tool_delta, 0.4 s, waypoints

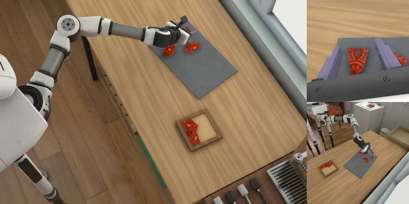R 128 1660 1167, 51 59 62, 77 0 -64, 60. Camera 1716, -1 90 44, 100 1 0

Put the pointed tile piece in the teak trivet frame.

R492495514507500496500
